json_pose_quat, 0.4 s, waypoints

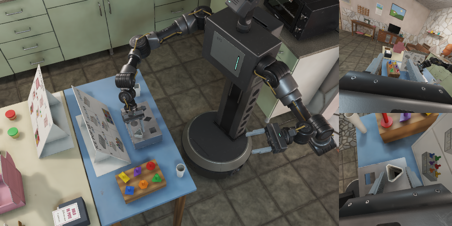R 672 -55 99, 16 57 -80, 96 -27 0, 54. L 450 456 456, 89 -46 -7, -45 -89 12, 64. Camera 1089 716 1501, -37 -44 -82, -79 62 2
{"right": {"position": [0.672, -0.055, 0.099], "rotation": [0.190, -0.756, -0.574, -0.250], "gripper": 0.054}, "left": {"position": [0.450, 0.456, 0.456], "rotation": [0.199, 0.720, -0.130, 0.652], "gripper": 0.064}}

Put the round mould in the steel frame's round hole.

{"right": {"position": [0.659, -0.168, 0.158], "rotation": [0.159, -0.824, -0.441, -0.319]}, "left": {"position": [0.501, 0.385, 0.338], "rotation": [0.170, 0.793, -0.173, 0.559]}}
